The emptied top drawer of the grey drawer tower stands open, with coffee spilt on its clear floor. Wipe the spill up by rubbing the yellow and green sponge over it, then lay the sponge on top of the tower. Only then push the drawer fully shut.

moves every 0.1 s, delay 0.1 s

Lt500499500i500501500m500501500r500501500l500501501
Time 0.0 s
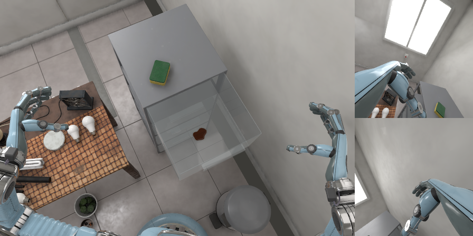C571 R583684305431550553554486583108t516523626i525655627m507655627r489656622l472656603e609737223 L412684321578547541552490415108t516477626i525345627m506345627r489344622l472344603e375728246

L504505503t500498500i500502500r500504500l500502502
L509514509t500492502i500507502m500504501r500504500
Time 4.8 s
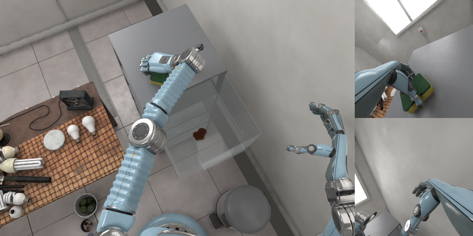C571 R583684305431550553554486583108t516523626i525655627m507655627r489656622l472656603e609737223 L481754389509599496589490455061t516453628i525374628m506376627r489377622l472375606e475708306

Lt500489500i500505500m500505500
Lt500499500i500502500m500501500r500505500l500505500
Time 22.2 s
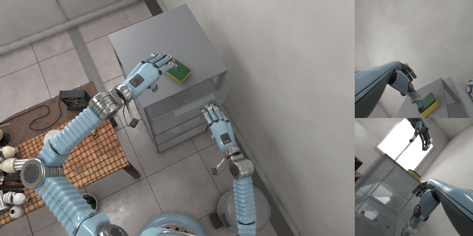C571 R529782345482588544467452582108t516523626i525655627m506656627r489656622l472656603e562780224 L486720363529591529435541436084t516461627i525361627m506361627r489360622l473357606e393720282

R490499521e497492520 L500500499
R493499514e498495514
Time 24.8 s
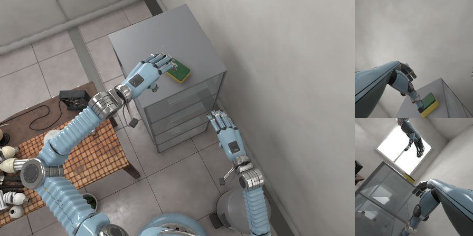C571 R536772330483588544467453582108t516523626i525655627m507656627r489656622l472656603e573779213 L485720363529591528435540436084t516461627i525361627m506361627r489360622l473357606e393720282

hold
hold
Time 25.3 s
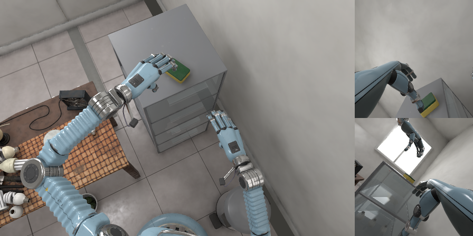C571 R536772330483588544467453582108t516523626i525655627m507656627r489656622l472656603e573779213 L485720363529591528435540436084t516461627i525361627m506361627r489360622l473357606e393720282

done
